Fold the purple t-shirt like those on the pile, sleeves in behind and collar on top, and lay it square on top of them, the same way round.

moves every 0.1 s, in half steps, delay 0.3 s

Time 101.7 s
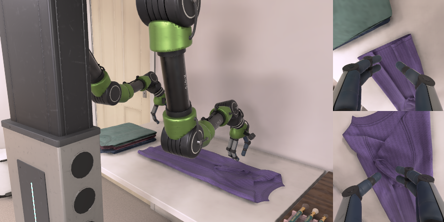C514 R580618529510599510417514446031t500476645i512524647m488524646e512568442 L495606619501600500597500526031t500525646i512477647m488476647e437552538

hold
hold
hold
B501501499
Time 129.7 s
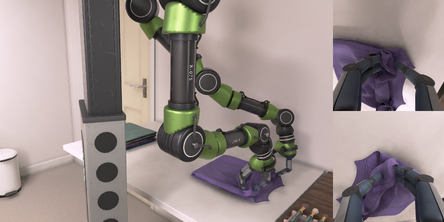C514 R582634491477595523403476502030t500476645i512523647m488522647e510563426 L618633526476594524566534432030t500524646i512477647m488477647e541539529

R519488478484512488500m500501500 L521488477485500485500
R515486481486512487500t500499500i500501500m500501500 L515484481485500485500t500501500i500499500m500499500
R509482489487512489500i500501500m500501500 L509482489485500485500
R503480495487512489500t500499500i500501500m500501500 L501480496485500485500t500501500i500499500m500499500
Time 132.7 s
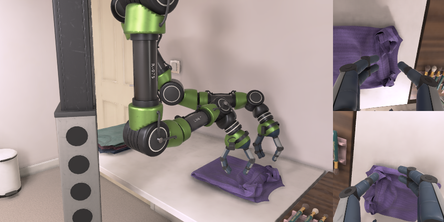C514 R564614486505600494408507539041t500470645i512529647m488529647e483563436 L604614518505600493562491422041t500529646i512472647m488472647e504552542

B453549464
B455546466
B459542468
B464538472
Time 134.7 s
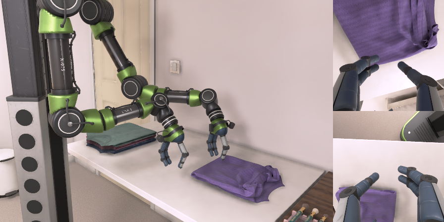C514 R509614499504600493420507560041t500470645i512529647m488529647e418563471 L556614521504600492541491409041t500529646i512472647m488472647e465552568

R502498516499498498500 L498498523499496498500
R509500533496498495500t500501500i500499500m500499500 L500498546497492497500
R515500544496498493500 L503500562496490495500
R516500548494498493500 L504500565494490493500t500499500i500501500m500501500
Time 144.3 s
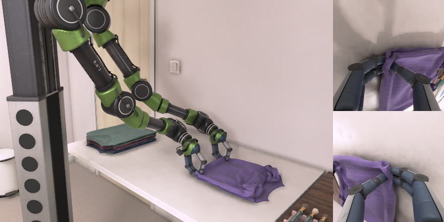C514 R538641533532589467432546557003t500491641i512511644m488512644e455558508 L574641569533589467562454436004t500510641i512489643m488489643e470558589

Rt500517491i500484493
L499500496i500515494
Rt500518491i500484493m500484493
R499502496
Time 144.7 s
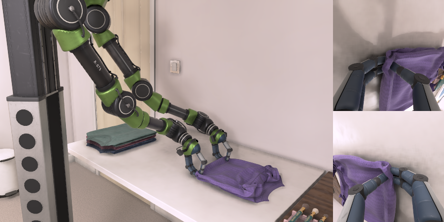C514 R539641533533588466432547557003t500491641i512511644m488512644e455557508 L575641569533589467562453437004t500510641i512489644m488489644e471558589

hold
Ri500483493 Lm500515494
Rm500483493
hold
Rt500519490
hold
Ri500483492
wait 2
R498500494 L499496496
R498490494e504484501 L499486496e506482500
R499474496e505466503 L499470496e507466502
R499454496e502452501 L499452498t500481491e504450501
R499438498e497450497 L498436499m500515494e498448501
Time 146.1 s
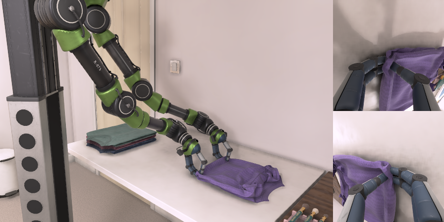C514 R539641532533588466432547557003t500491641i512510645m488512645e455557508 L575641569533589467562453437004t500510641i512489644m488489644e471558589

R497432497e496450493 L498430499e496448499
R497436497e499448498 L496434499t500481490i500516493m500516493e498446501
R498442499e502444501 L496442499e504444501
R498446499e505442505 L498446499e507442502
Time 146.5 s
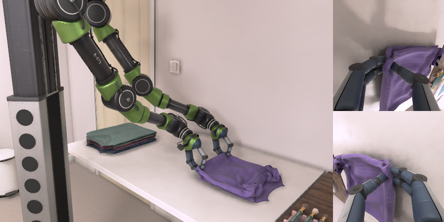C514 R539634532532588466432546557002t500492641i512510645m488512645e455552507 L575633569533589467562454437003t500509642i512489644m488489644e470552588

R498444499e503444503 L499444498e507442502
R498444499e502444501 L499444498e506442500
R498444499e502444501 L498442499e504444501
R497446497e505444503 L496446499e507444502
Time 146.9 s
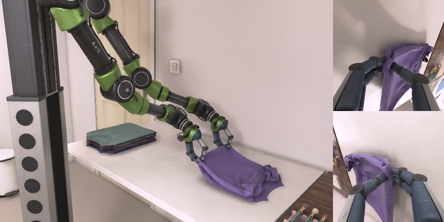C514 R539624532532588466432546557002t500492641i512510645m488512645e455543507 L575624569533589467562454437003t500509642i512489644m488489644e469544588

R497450497e505442505 L496448499e509442502
R497458497e512436511 L498458499e518436503
R498472499e512454511 L498472499e516452504
Re509474508 Le513474502
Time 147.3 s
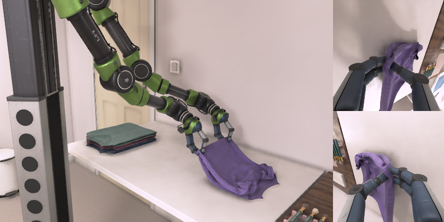C514 R539616532532588466432546557002t500492641i512510645m488512645e455534507 L575616569533589467562454436003t500509642i512489644m488489644e469535588

R498496499
L499494498499500498500
hold
hold
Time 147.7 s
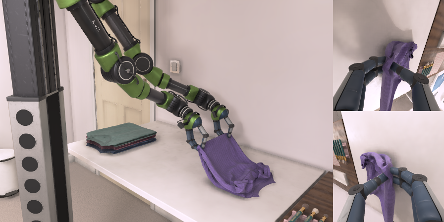C514 R539611532532588466432546557002t500492641i512510645m488512645e456526508 L575611569532589467562454437003t500509642i512489644m488489644e471526589

hold
hold
L498498499
hold
hold
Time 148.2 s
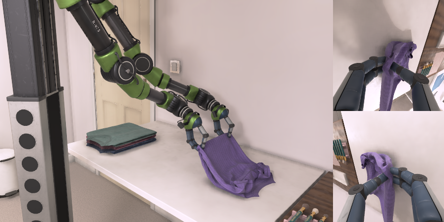C514 R539611532532588466432546557002t500492641i512510645m488512645e456526508 L575610569533588467562453437003t500509642i512489644m488489644e471527589

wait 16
R499494496 L498494499
R500480494502500499500 L501478496502500501500
R504462491504498501500 L502460493505500503500
R504448491505498503500 L506448490505500505500
R505444488505500503500 L503444489505500505500
R504444491505500505500 L504442491505500505500
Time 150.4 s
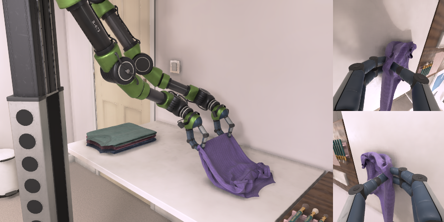C514 R539610532532588466432546557002t500492641i512510645m488512645e455527507 L575610569533588467562453437003t500509642i512489644m488489644e470527588

R504446491505500505500 L504444491505500505500
R502446493505500505500 L504446493505500505500
R502446493504500505500 L505446495504500505500
R503446495504500505500 L501444496504500505500
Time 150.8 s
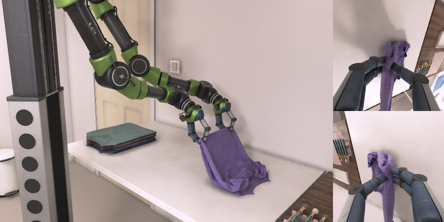C514 R540601531531590470431543558002t500492641i512510645m488512645e451530502 L576601568531590470563457435003t500509642i512489644m488489644e467529587

R500446494504500505500 L501444496505500505500
R501446496505500505500 L501446496505500505500
R499448496505500505500 L501448496505500505500
R499448496505500505500 L499448496505500505500i500516493
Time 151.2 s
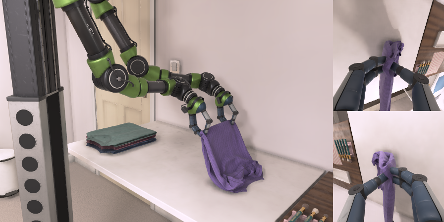C514 R541592530528592472430539559002t500492641i512510645m488512645e449532499 L577592567528592472564461434003t500509642i512489644m488489644e466530586

R499450496505500505500 L499448496505500505500
R499448496505500505500 L499448496506500507500
R499450496505500505500 L499448498506500507500
R498450499505500505500 L498448499506500507500
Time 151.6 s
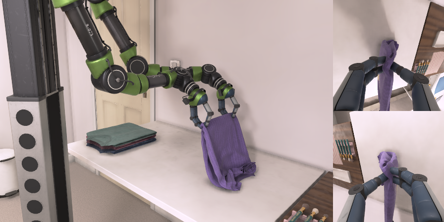C514 R541585530526593475429536560002t500492641i512510645m488512645e449533497 L577585566525593475565464433003t500509642i512489644m488489644e466530585

R498450499506500507500 L496448499505500505500
R496448499506500507500 L494448500505500505500
R495446497506498507500 L492448500506498507500m500517493
R493446498506496507500 L490448501506498507500
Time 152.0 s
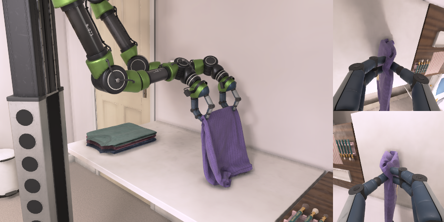C514 R541576530523595478427531561002t500492641i512510645m488512645e449533497 L578576566522595478566469432003t500509642i512489644m488489644e467529585

R491448498506496507500m500482492 L486448502506496507500t500481490
R489450499506496507500 L485448504506496507500m500517492
R489450499504496505500 L483450505506496507500i500517493
R489454499504496505500 L483452507506496507500
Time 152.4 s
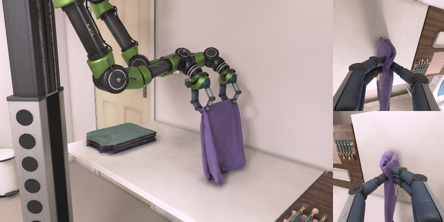C514 R541568530519596482426527562002t500492641i512510645m488512645e450532497 L577568567519596481568473432003t500509642i512489644m488489645e468529584

R487456499504494505500 L481456507506494507500
R487462499505494505500 L481460507505494505500
R485466500505494505500 L479464506504494505500
R484470501504494505500 L476470509504494505500
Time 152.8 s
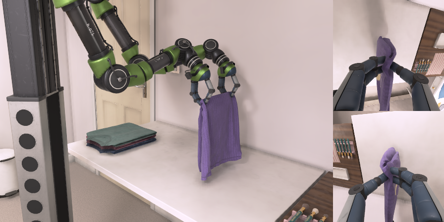C514 R539559530516598485423522560002t500492641i512510645m488512645e451532497 L574559568516598485570479432003t500509642i512489645m488489645e469528584

R480472502504494505500 L472472510503492503500
R476474505504492505500 L466474514503492503500t500481490
R473476508503490503500 L459476518503492503500
R467478509503490503500 L452478522503490503500
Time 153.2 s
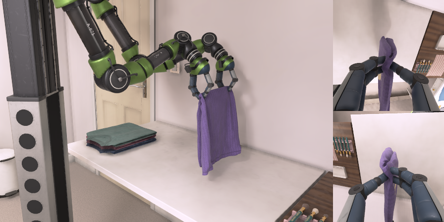C514 R537553530514598489421518558002t500492641i512510645m488512645e452532497 L571553569513598488573482434003t500509642i512489645m488489645e468528584

R463478510503488503500 L448478523503488503500
R462480511503488503500 L444478524503488503500
R460480513501486504500 L441478525503488503500
R458482514501486504500 L439482528501488504500
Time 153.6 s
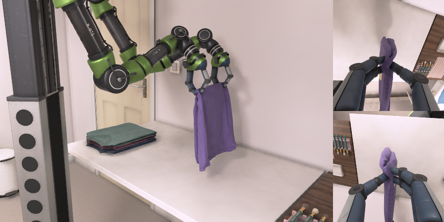C514 R533549532512599491417515554002t500492641i512510645m488512645e451532497 L565549573512599491577485438002t500509642i512489645m488489645e465530584

R456484515501486502500 L437484528501486504500
R456486515502486501500 L437486528501486504500
R457488516502486501500 L435486527503486503500
R458490514501488502500 L437488526503486503500
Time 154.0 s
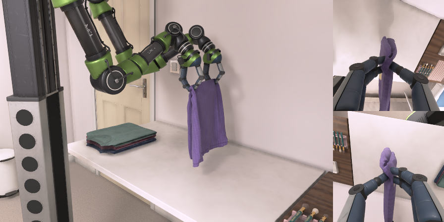C514 R528546534511599493414513549002t500492641i512510645m488512645e448533496 L557546577511599493581487443002t500508642i512489645m488489645e459533585

R460492513501488502500 L438492524503486503500t500481490
R462494513501488502500 L442494523501488502500
R464494512501488502500 L444494522501488502500m500518492
R464494512501488502500 L446496522501488502500
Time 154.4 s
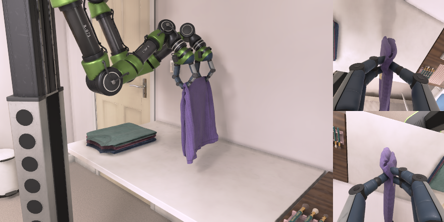C514 R520544537510599495410512541002t500492641i512510645m488512645e445534496 L545544583510599495586489450002t500508642i512489645m488489645e451536585

R463496510501488502500 L446494522501488502500i500518492
R463496510501488502500 L445496520501488502500
R464496512501488502500 L443496520501488502500
R466496512502488501500 L445496520501488502500
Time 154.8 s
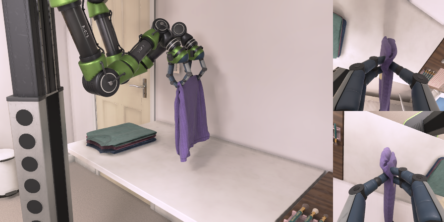C514 R514543540510599495407511535002t500492641i512510645m488512645e442535495 L536543587509599496590490457002t500508642i512489645m488489645e444538586

R466496512502488501500 L445496520501488502500
R464498512501488502500 L445496520501488502500
R464498512500488500500 L445498518502488501500
R464498512500488500500 L443498518502488499500
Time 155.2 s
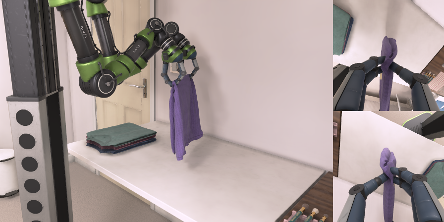C514 R509543542509600497405510528001t500493641i512510645m488512645e439536494 L527543591509600496592490463002t500508642i512489645m488490645e437540585

R464498512500488500500 L443498518500488500500
R464496512500488500500 L443496518500488500500
R466498512500488500500 L447498517501488502500
R477498507 L462498511
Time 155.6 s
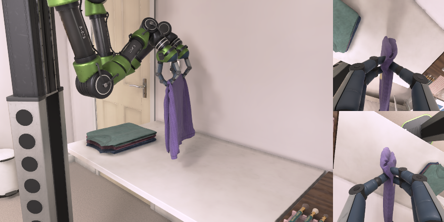C514 R503543545509600497403509521001t500493641i512510645m488512645e437537493 L518543594509600497595491470001t500508642i512489645m488490645e430541584

hold
R496498499
hold
hold
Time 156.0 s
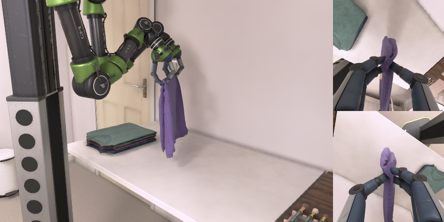C514 R498543547509600498402509515001t500493641i512510645m488512645e435537493 L509543598509600498597491476001t500508642i512489645m488490645e422541582

hold
hold
hold
hold
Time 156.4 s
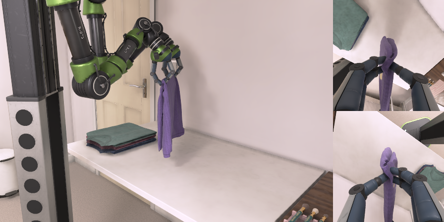C514 R498543548509600498401509515001t500493641i512510645m488512645e434537493 L509543598508600498597492476001t500508642i512489645m488490645e422541582

hold
hold
B499500502
B496498508
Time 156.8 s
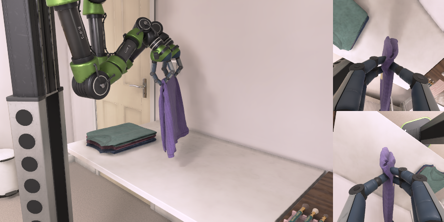C514 R497543548509600498402509515001t500493641i512510645m488512645e434537493 L509543598508600498597492476001t500508642i512489645m488490645e422541582

B492496517
B487493527
B482491537
Ri500483492 B477489547
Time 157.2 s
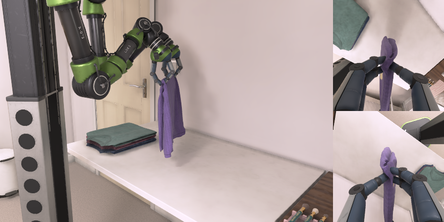C514 R497543548509600498401509514001t500493641i512510645m488512645e434537493 L508543599508600498597492477001t500508642i512489645m488490645e421541582

B473487555
Rt500518490 B470484562
B468482568
B465481573
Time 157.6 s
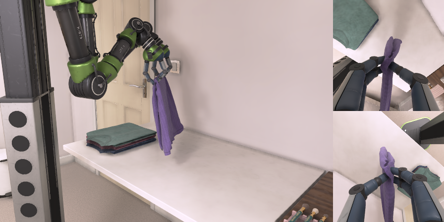C514 R489543553509600499401509505001t500493641i512510645m488511645e430537493 L496543604508600499599492485001t500508642i512489645m488490645e408541580

B463480578
B462479581
B461479583
Lt500481490 B461479583
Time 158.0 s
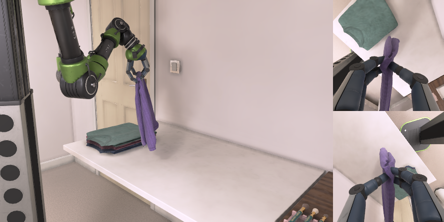C514 R467543563509600501402509484001t500493641i512510645m488511645e423537492 L462543615508600500599492507001t500508642i512489645m488490645e384541573

B461479583
B462479581
B463480578
B465481573
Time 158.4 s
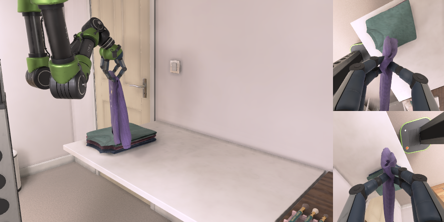C514 R440543569509600503408509461000t500493641i512510645m488511645e415537489 L423543617508600503595492530001t500508642i512489645m488490645e358541559

B468482568
B471484561
B475487554
Ri500483492 B478489545
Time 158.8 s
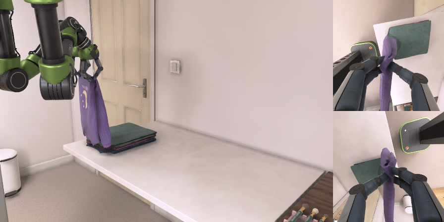C514 R414543567508600505420509441000t500493641i512510645m488511645e408537484 L387543611507600504585492551001t500507642i512489645m488490645e336541539

B483491536
R502500499 B487494527
B492497517
hold
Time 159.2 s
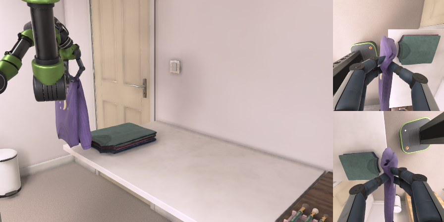C514 R396542563507600506430509429000t500493641i512510645m488511645e404537480 L362542602507600506576491564001t500507642i512489645m488490645e324541523

hold
hold
B500500500
hold
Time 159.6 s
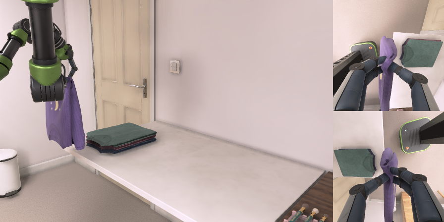C514 R390542561507600507434509425000t500493641i512510645m488511645e403537478 L354542598506600506572491568001t500507642i512489645m488490645e321541517

hold
hold
hold
hold
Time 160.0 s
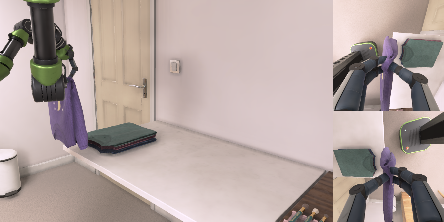C514 R391543562507600506434509425000t500493641i512510645m488511645e403537479 L355543598506600506572492568001t500507642i512489645m488490645e321541517

hold
hold
hold
hold
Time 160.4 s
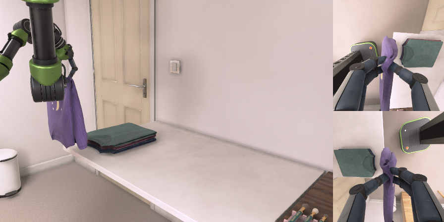C514 R391543561507600506434509425000t500493641i512510645m488511645e403537478 L355542598506600506572492568001t500507642i512489645m488490645e321541517

hold
hold
hold
hold
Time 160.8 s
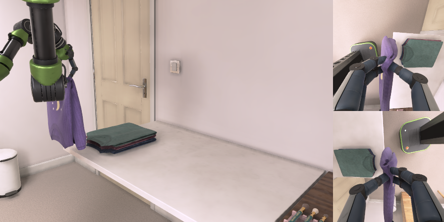C514 R391543561507600506434509425000t500493641i512510645m488511645e403537478 L355543598506600506572492568001t500507642i512489645m488490645e321541517

hold
hold
hold
hold
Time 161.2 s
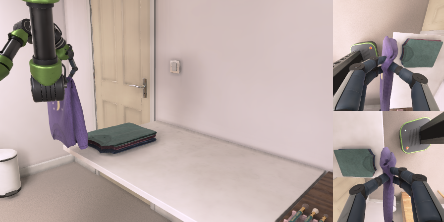C514 R391543561507600506434509425000t500493641i512510645m488511645e403537478 L355543598506600506572492568001t500507642i512489645m488490645e321541517

hold
hold
hold
hold
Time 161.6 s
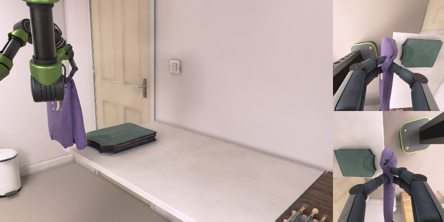C514 R391543561507600506434509425000t500493641i512510645m488511645e403537478 L355543598506600506572492568001t500507642i512489645m488490645e321541517

hold
hold
hold
hold
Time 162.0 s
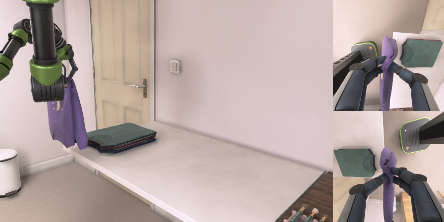C514 R391543561507600506434509425000t500493641i512510645m488511645e403537478 L355543598506600506572492568001t500507642i512489645m488490645e321541517

hold
hold
hold
hold
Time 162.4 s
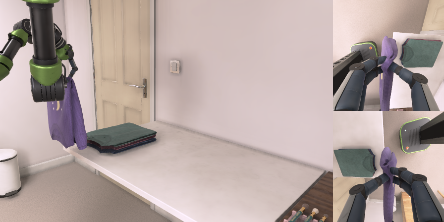C514 R391543561507600506434509425000t500493641i512510645m488511645e403537478 L355543598506600506572492568001t500507642i512489645m488490645e321541517

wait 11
R501506496e500506500 L501504496e500506500
R501518496e500518500 L501518496e500518500
R501534496e500536500 L501534496e500536500
R499550498e500548500 L499550498e499548498
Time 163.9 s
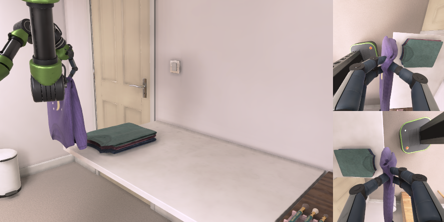C514 R391543561507600506434509425000t500493641i512510645m488511645e403537478 L355543598506600506572492568001t500507642i512489645m488490645e321541517

R499562498e503554495 L499562498e498554494
R499562498e501554496 L499560498e498554494
R501556496e501554498 L499556498e499552498
R501550496e500552500 L499550498e501552502
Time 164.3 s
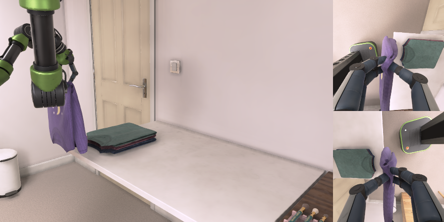C514 R391549561507600506434509425000t500493641i512510645m488511645e403542478 L355549598506600506572492568001t500507642i512489645m488490645e321546516

R501550496e500552500 L501550498e501552502
R501550498e501552502 L501548498e501552502
R501550498e500552500 L501550498e501552502
R501550498e500552500 L499548496e501552502
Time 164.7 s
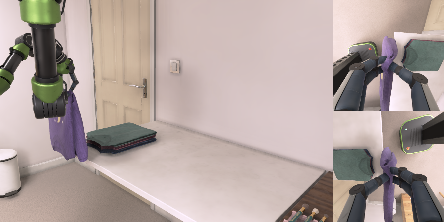C514 R391559561507600506434509425000t500493641i512510645m488511645e403551478 L355559598506600506572492568001t500507642i512489645m488490645e320555515

R501550496e500552500 L499548496e501552502
R501548496e501552502 L499548496e501552502
R501542496e497552505 L501542498e502552508
R499530498e496542507 L501530498e503544512
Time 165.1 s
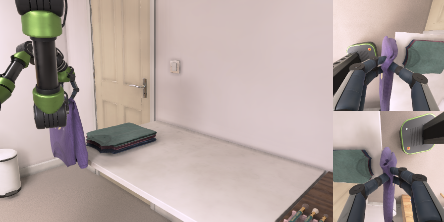C514 R391568561507600506434509425000t500493641i512510645m488511645e403560478 L355568598506600506572492568001t500507642i512489645m488490645e320563515

hold
hold
hold
R501500496
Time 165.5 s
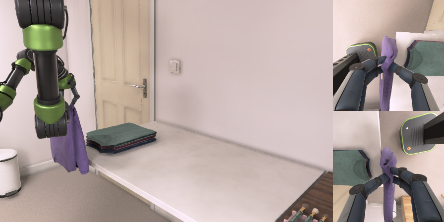C514 R391575561507600506434509425000t500493641i512510645m488511645e403569478 L355575598506600506572492568001t500507642i512489645m488490645e321572516

hold
hold
hold
hold
